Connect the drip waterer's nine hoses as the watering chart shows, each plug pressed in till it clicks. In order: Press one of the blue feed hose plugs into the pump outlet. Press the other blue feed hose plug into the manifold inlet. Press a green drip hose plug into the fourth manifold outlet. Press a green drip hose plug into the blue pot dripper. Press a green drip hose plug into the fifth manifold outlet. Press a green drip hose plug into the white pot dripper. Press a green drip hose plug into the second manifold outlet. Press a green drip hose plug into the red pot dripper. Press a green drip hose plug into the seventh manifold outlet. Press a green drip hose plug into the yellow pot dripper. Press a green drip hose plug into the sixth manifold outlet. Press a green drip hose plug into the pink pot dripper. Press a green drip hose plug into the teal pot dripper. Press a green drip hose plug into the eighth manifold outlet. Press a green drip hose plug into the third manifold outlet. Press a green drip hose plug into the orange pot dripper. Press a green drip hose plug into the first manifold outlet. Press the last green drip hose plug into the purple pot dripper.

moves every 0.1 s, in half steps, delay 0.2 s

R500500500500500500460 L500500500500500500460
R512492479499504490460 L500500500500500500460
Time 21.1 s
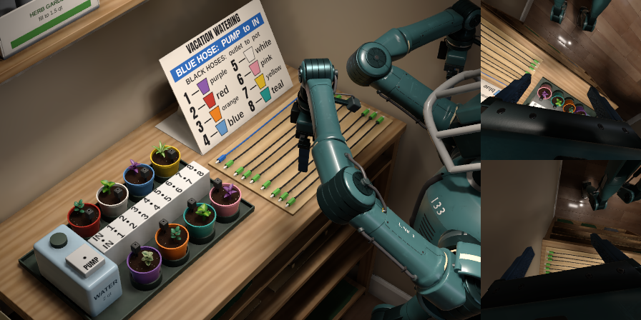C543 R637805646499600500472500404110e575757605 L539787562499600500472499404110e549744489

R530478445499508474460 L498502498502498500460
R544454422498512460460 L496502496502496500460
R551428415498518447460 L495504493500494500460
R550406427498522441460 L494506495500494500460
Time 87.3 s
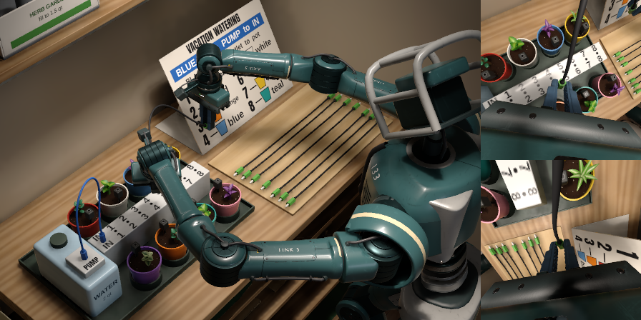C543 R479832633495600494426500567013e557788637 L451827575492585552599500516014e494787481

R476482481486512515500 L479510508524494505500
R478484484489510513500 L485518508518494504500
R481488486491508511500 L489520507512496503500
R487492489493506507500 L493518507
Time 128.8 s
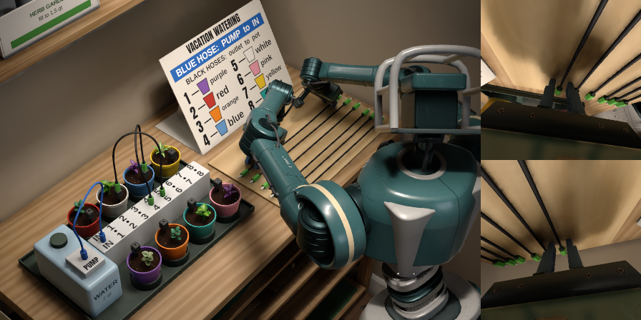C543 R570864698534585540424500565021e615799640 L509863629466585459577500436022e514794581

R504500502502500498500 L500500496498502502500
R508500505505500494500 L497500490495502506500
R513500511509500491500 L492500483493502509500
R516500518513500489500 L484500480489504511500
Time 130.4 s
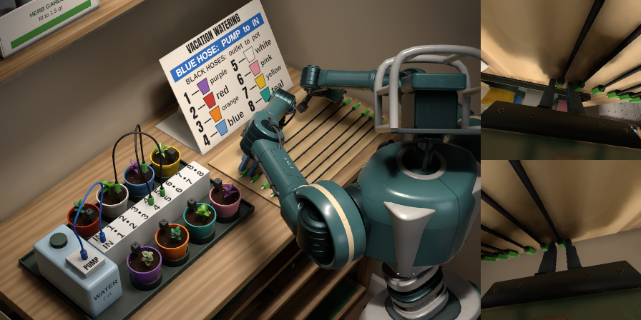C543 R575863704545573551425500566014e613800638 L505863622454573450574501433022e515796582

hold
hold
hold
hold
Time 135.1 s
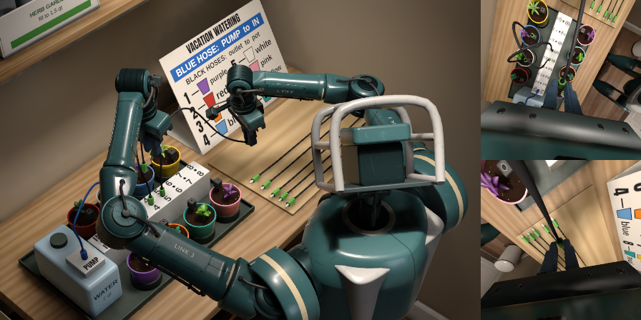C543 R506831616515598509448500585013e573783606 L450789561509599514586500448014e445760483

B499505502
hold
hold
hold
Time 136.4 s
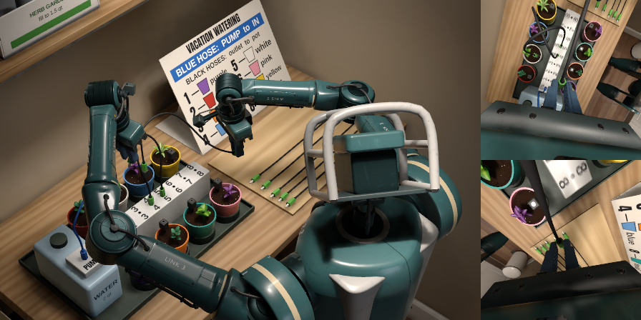C543 R498830604509600504456500590013e569784603 L435791561516596523584499445014e442766481

R467492436494526517500 L416542529528506483500
R467492434494526517500 L425558520528506481500
R469492434496526518500 L441574506528506481500
R472494439496526518500 L458586496528506481500
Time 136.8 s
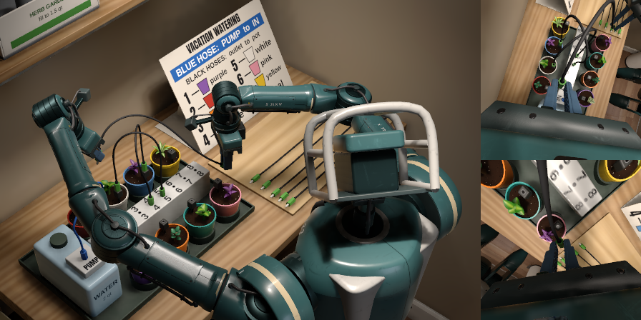C543 R491828590497600500474500597013e567785602 L416799568530587540581499441014e443774490

R475494447496524518500 L475584491524504482500
R479494455499520514500 L489574493518502486500
R486496462499518512500 L496560496511502491500
R489496471499514510500 L502546498507502495500
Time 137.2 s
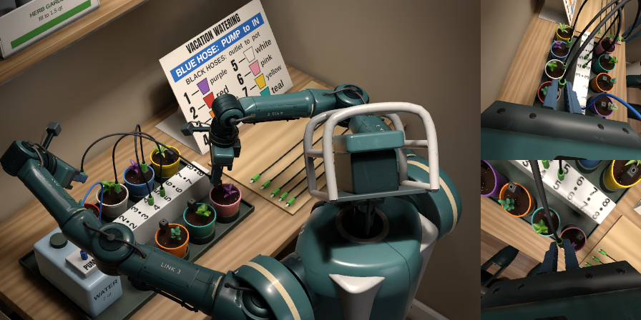C543 R486827577484599499492500600013e565785601 L408817567543573553578500438014e440788488

R492498481499510506500 L504530502
R495500487500506504500 L502518502
R499500494 L502510502
R498500498500502502500 L502506500
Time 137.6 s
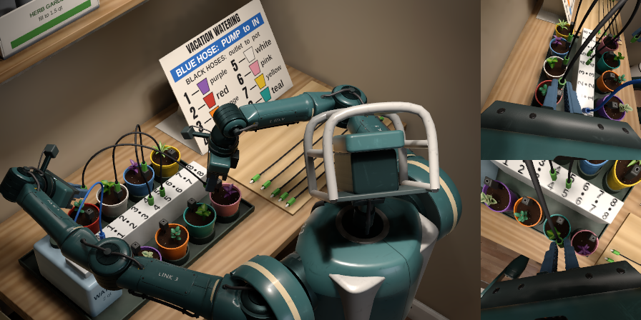C543 R483826571478598500502500600013e564785601 L408826567546569556577500437014e440792487

L500502500
hold
hold
L503516492
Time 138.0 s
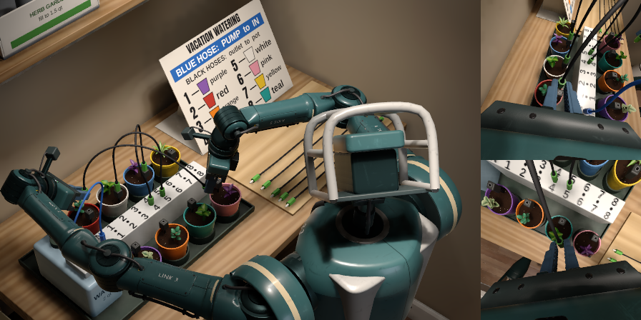C543 R483826571477597501504500600013e564785601 L408827567546569556577500437014e440793487

L506534485
L503534488
L500522496
R502500500 L500516500
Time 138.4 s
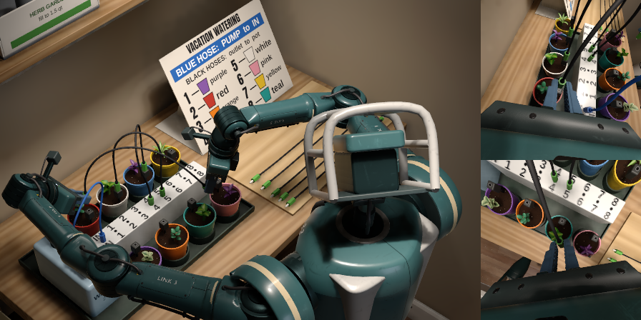C543 R483826571477597501503500600013e564785601 L409832565546569556577500437014e438796483

L500516500
L500516500
L500518500
L498522498
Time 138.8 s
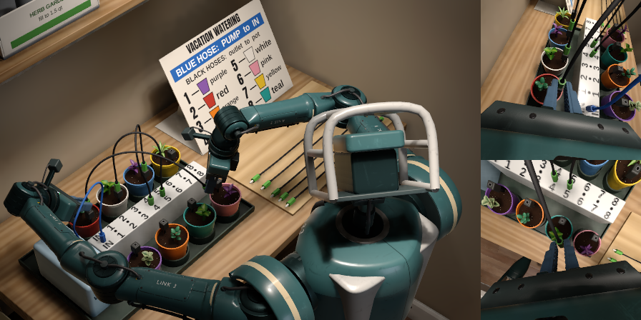C543 R483826571477597501503500600013e564785601 L409835565546569556577500437014e438797483

L498528498
L498532496
L496536496
L496530498
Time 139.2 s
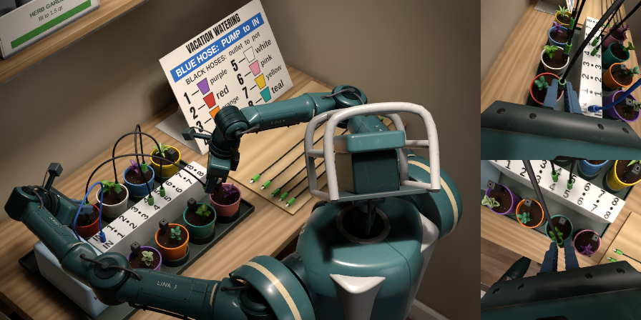C543 R483826570476597501503500600013e565785601 L409837565546568557577501437014e439799483

L496528498
L498518498
L500506500
L500504500
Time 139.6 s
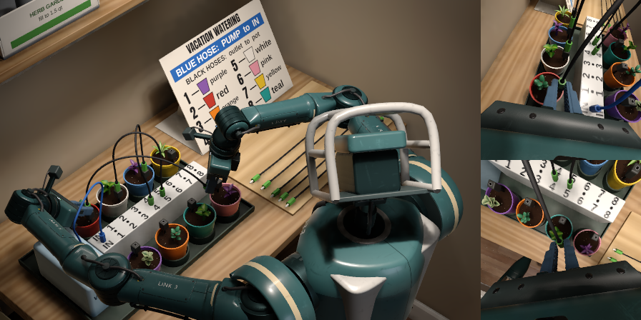C543 R484826570476597501503500600013e565785601 L409838565547567558577501436014e439799483

hold
hold
hold
L500504498498500500510
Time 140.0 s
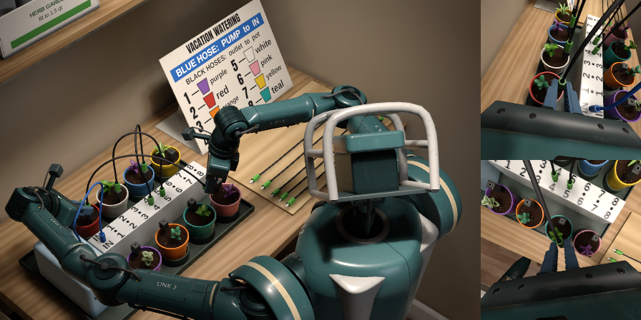C543 R483826571477597501503500600013e564785601 L409838565546569556577500437014e439799483

L500504498498500500508
hold
hold
hold
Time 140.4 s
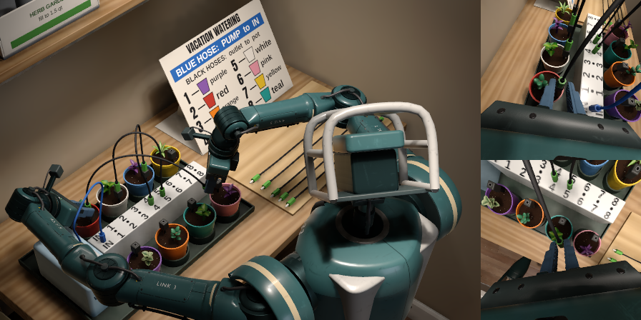C543 R483826571477597501503500600013e564785601 L409838565546569556577500437022e439799483

R498500500 L498498500
R496500500500502500500 L496494498
R488500495502506504500 L493486489
R481500492501510508500 L488476479
R471500487501516512500 L480466458
R461500484503518514500 L476460439502502500500
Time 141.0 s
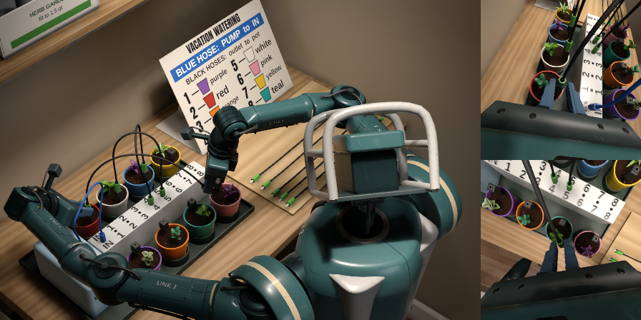C543 R481826570475597502507500600013e563785600 L408836563546569556577500437022e438797482

R456500481502518516500 L480462421502504500500
R454498481504518519500 L485466410500504500500
R454500483504516519500 L494468403500504498500e489484414
R456498483504512517500 L502468404500506498500
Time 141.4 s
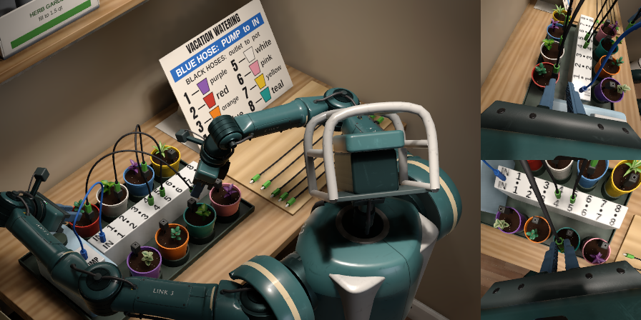C543 R473826566465593507520500598013e558785597 L404828549547569556576500435022e435795468

R460500482504510515500 L514466405
R460500482504510517500 L524460408502504498500
R459500484504512517500 L531454415502504498500
R459500486506512515500 L540450422500506498500
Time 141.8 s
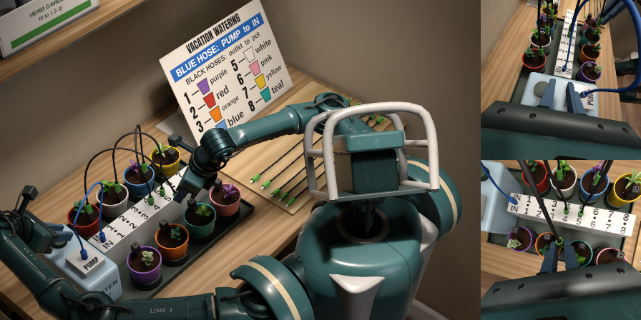C543 R463826562455588514530500596013e552786593 L405821527549568554575500433022e436792447

R457500487506510515500 L550446429502506496500
R451498491506512517500 L557442436502506496500
R442498496508514519500 L565438453504506496500
R435498503510516519500 L571438471505506494500
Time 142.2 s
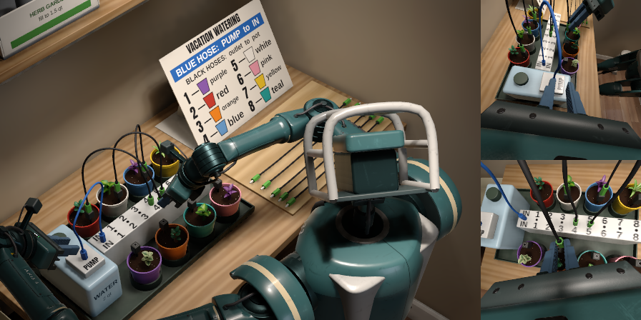C543 R454826559446581522538500593013e546786587 L415810511551567554572500431022e441790429

R437502509508514517500 L571444491505508492500
R444510512508512515500 L565452509505508492500
R458518514507508511500 L552462518505508492500
R471520511503504506500 L540474520505508494500
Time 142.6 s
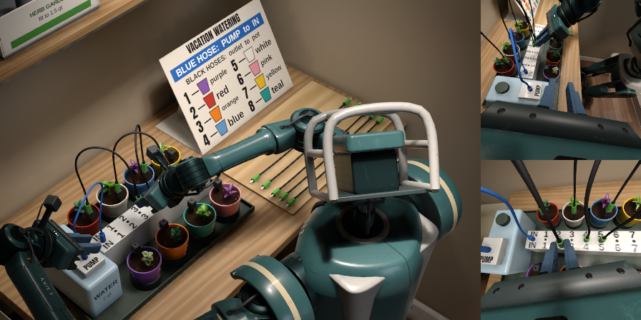C543 R440827560439572533548500588013e538788579 L430797506556563554569500428022e444789422

R483518508 L526484517504506496500
R491514505 L517490512
R496510502 L509494507500502498500
R498506500
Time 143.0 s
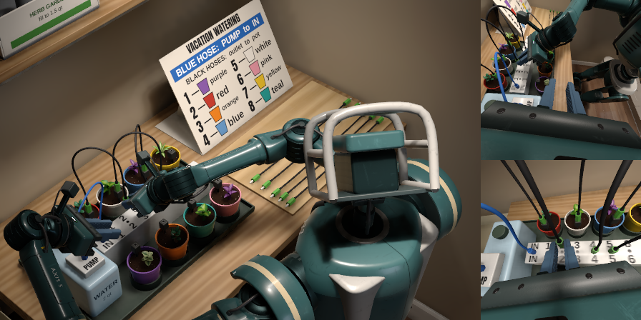C543 R434831562438569537551500586013e536791576 L438792509560559553566500425022e444789424

L500500502
R500502500
hold
hold
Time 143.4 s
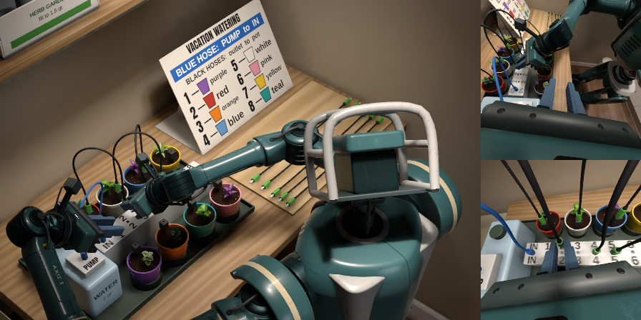C543 R434832562438569537551500586013e536791575 L439791510561559553565500424022e443789424

hold
R501518492
R502536484
R501536488 L500500500
R500524496
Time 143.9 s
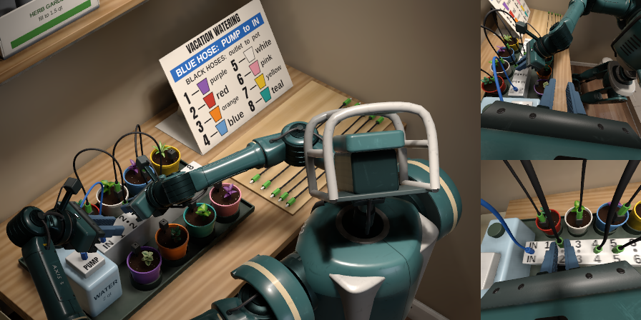C543 R434836560438569537551500586013e536793575 L439791510561559553565500424022e443789424

R500518500
R500516500
R500516500
R502516500
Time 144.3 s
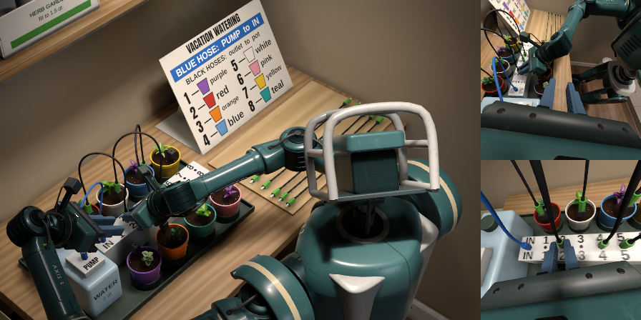C543 R434840560438569537551500586013e536796574 L439791510561559552565500424022e443789424

R502522500
R502528498
R504532498
R504538498
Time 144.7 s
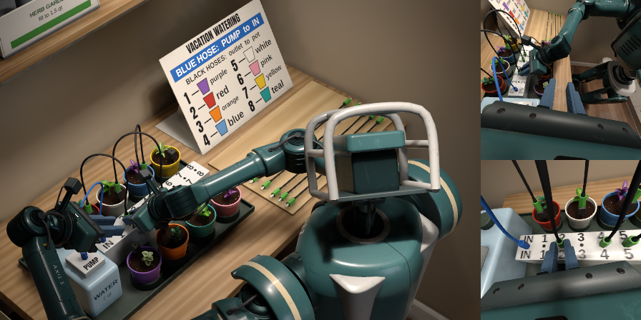C543 R434842560436567538551500586013e536797574 L439791510561559553565500424022e443788424

hold
hold
R502518500
R500508500
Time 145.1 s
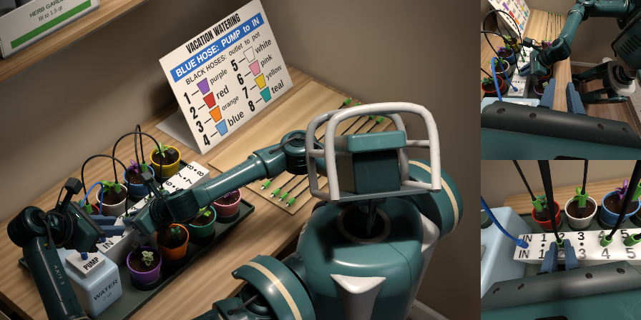C543 R434843560435566538551500586013e536798575 L439791510561559553565500424022e443788424

R500506500
hold
hold
hold
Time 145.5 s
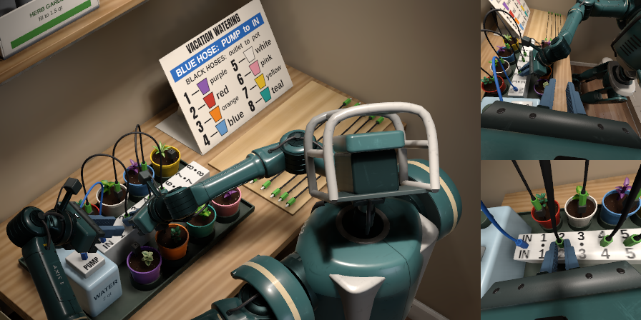C543 R434843560437568537551500586013e536798574 L439791510561559553565500424022e443789424

R500500500500500500500
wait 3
R500500500500500500510
R500500500500500500508
hold
hold
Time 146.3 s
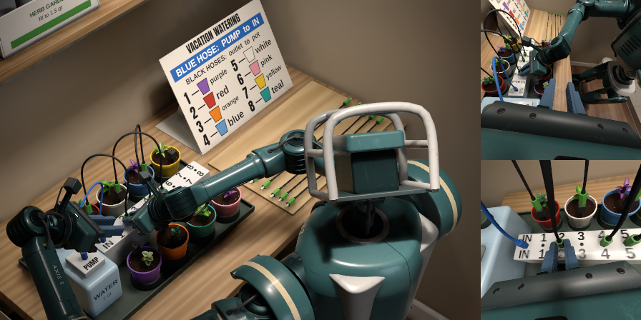C543 R434843560437568537551500586020e536798574 L439791510561559553565500424022e443789424

hold
L502500500
R504500498500500498500 L504500502
R513490495 L508500505498498504500
R521474492498500498500 L515502510493496509500
R535460494496496496500 L524502517489494513500
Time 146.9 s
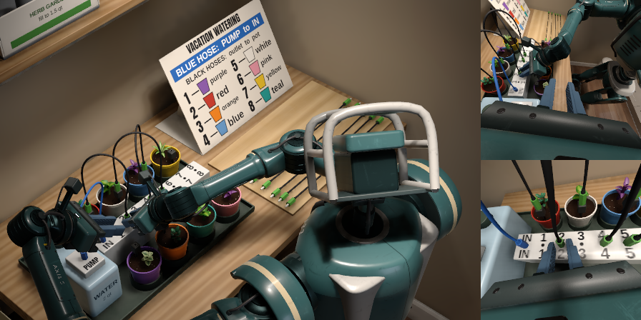C543 R435843559438569537551500586021e536797575 L439791511561559552565500424022e443788424

R551448493495492491500 L530506525486494515500
R570446501494488485500 L533510532484494518500
R582446507490482481500 L533514534482492520500
R589456513488480479500 L530518537480490520500
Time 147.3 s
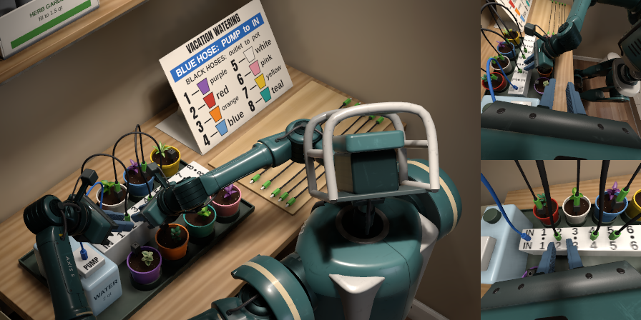C543 R444833558439573532547500588021e542791584 L445792515552570549568500427022e442787427

R593466518489478475500 L526522539480490518500
R590480522491476473500 L524524539480492518500
R586490525491476473500 L522526539480492518500
R579500529493476471500 L518528538482492518500
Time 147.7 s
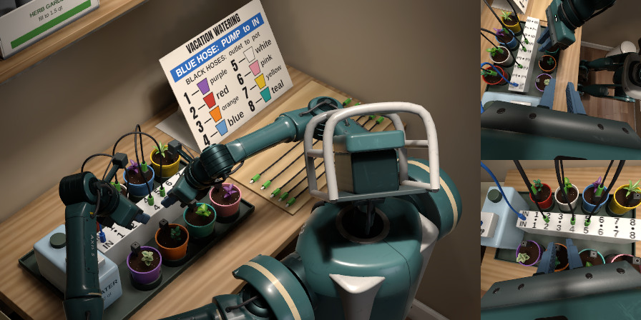C543 R464824562449584518532500595021e556786596 L451796523538583540573500432022e438785437

R575506532495474471500 L516526536482492516500
R567508533495472473500 L515526534482494514500
R560508537496472477500 L515524534482494514500
R549506533498474482500 L511520527487494511500
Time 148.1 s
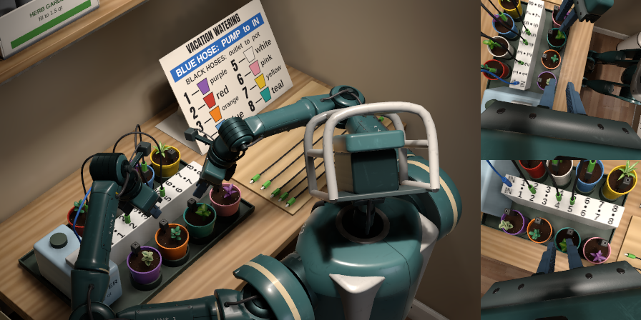C543 R481824568464593505513499599021e567785602 L455802531524593529577500436022e436783449

R535504526500480484500 L508514519491496509500
R519502514501488490500 L503508510493498505500
hold
hold
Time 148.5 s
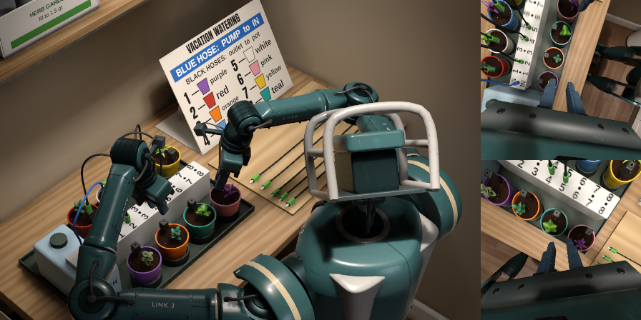C543 R490825575476597499496500600021e572786604 L457806537516597521579500439022e435781458

hold
hold
hold
B501497498
B502492493
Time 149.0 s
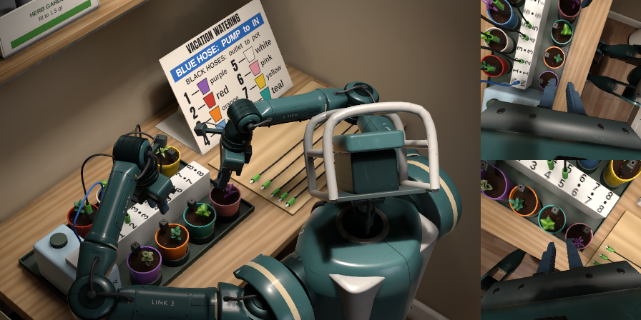C543 R491826575477597499495500600021e572785604 L457806537515597520579500439022e435781458

R502500502 B504486487
B507479482
B508474478
B509470474
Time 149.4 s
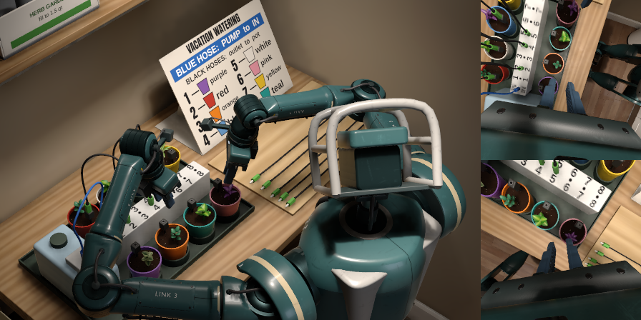C543 R497825582477597500498499600021e580785609 L462806546516597520577500436022e438781468

B510467471
L502500500 B510466470
B510466470
B510467471
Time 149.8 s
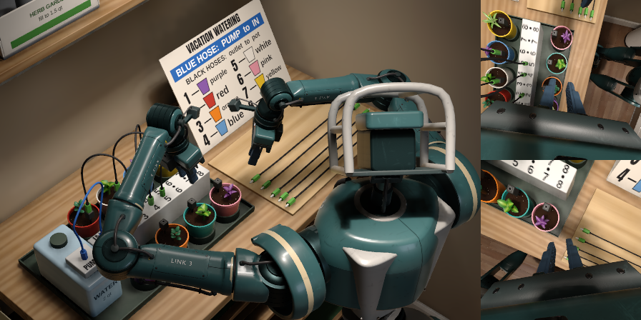C543 R517826602477597502508500600021e599785619 L478806569518597518571500429022e445781491

B509470474
B508474477
B506478481
B505484485
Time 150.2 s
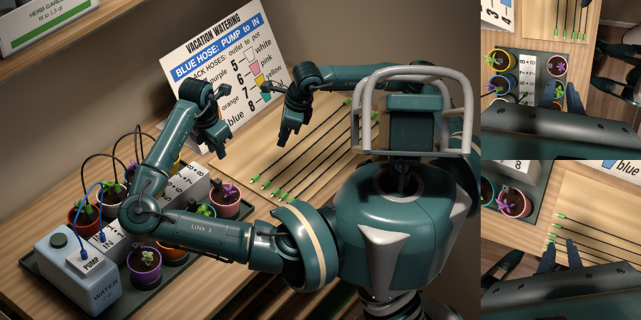C543 R534826617477597504516500599021e618785628 L493806587519597517565500424022e454781512

B503490491
hold
hold
hold
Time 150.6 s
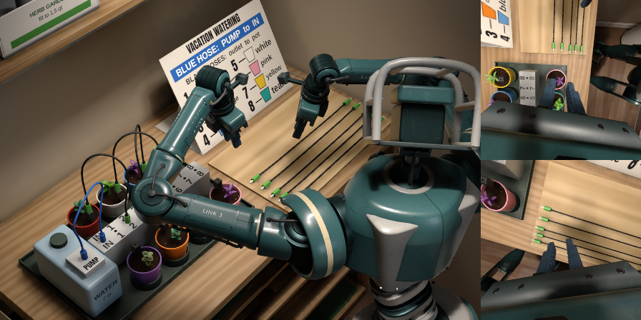C543 R539826621477597504518500598021e625786630 L497806592520597516563500423022e458781520

hold
hold
R512510515499492494500 L503512508495498506500
R527520531497484488500 L508526517491496511500
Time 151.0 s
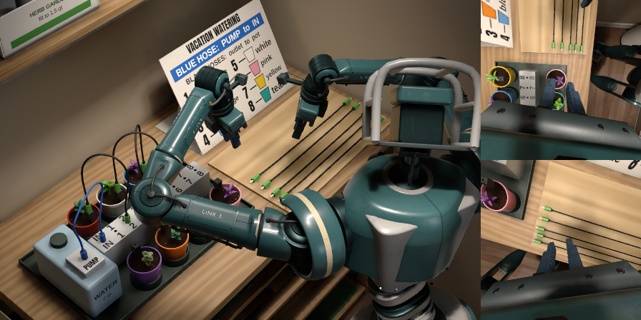C543 R538826620477597504518500598021e625785630 L497806591520597516563500423022e457781519

R539528550498478484500 L513536526484496516500
R546532561498472480500 L513542528482496520500
R549534566500470478500 L515542530481496524500
R547534567503470476500 L515540530481494524500
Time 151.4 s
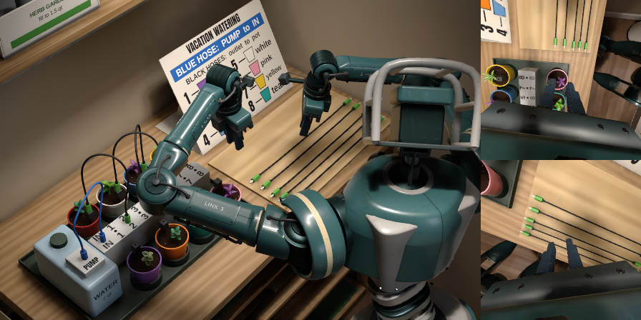C543 R546831630489599500501500600021e627787631 L499814596508599506566499424022e460781530

R547532569503470476500 L517538530482494522500e535484564
R545530571504468478500 L517540528480494522500e540474561
R545528573506468479500 L517538528480494520500e548466561
R544528575508470477500 L517538528482496520500e552466558
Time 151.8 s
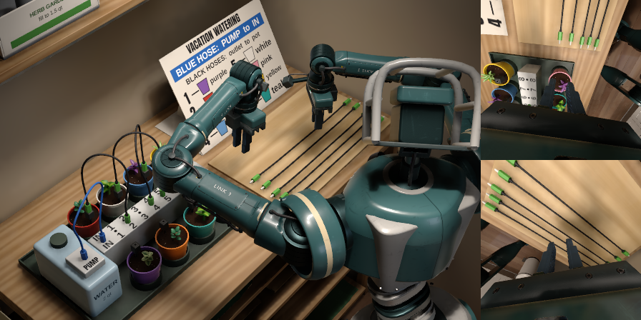C543 R556838646506600501478500598021e627788631 L503822603491599491569500427022e468777545

R542526577508470477500 L517540530484496518500e556476558
R540524579510470479500 L517542530484494516500e558490558
R540524579510470481500 L517544530484494516500e562498557
R538524580512468481500 L519546530486496515500e562514557
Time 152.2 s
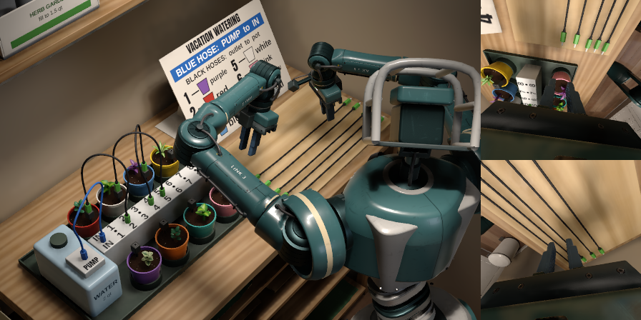C543 R565844663521597510456500590021e625788630 L506831609478595476572500430022e481772558

R538524582514468479500 L521548530489496513500e559526550
R534522582514470481500 L521550530489494511500
R530518574514474483500 L519548528491496507500
R525516565513476487500 L517546526493496505500
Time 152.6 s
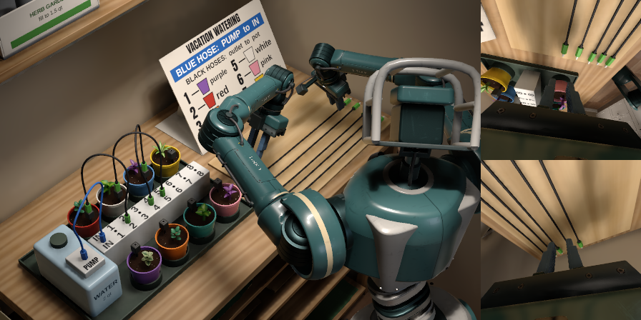C543 R573850681531592525437501577021e622790630 L511842616470589466575500434022e494777570

R518512554511480491500 L514540522
R514510542509484493500 L510532517498498502500
R509506529507490495500 L507522511500498502500
R504504519504494496500 L505514507
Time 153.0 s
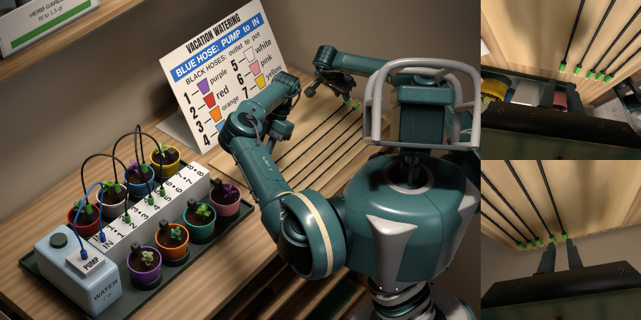C543 R578852693533587537426500567021e620792630 L514850621468586461576499436022e504785575

R501502510502496498500 L502508504
R502502504 L502504502500500500500
hold
R500500500502500500500
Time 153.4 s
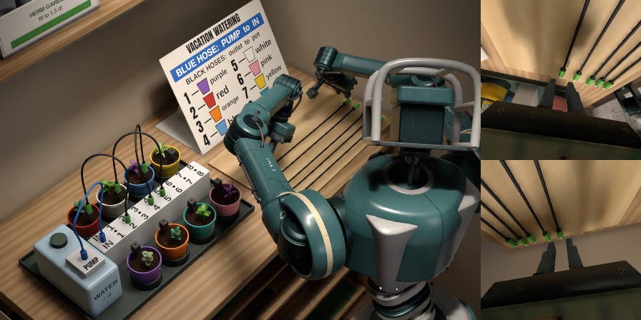C543 R578853696533586539423500564021e620792629 L514853622468586461577500436022e505787576

hold
hold
L500500502
hold
hold
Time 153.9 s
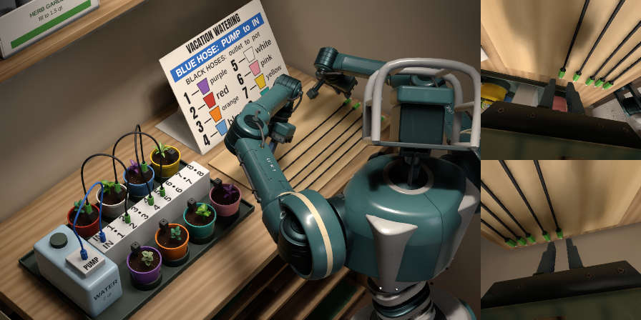C543 R578853696533585540423500564021e620792630 L514853622468586461577500436022e506787576

hold
hold
L500500498
L498500498
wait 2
